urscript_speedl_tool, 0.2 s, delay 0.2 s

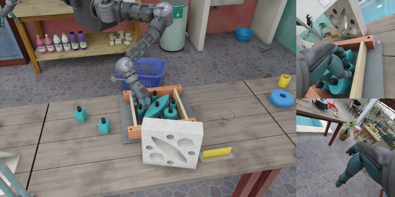R -1016 658 1582, 0 100 0, -72 0 -70, 96, tips 15 -12 123, 21 106 124, 4 106 125, -13 107 122. L -57 785 834, 1 100 -1, -74 2 67, 42, tips 15 -19 124, 24 -76 126, 6 -76 125, -10 -40 63. Base. Camera 1721, -1 66 75, 100 2 0

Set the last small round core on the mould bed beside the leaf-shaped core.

speedl(in_tool([0.000, 0.000, 0.000, 0.00, 0.00, 0.00]), a=5) # right
rq_move(0) # right
set_thumb([0.000, 0.000, 0.000]) # right
set_index([0.000, 0.000, 0.000]) # right
set_middle([0.000, 0.000, 0.000]) # right
set_ring([0.000, 0.000, 0.000]) # right
speedl(in_tool([-0.013, 0.028, -0.164, 0.00, 0.00, 0.00]), a=5) # left
rq_move(92) # left
set_thumb([0.000, 0.000, 0.000]) # left
set_index([0.000, 0.000, 0.000]) # left
set_middle([0.000, 0.000, 0.000]) # left
set_ring([0.000, 0.000, 0.000]) # left
set_base([0.000, 0.000, 0.00])
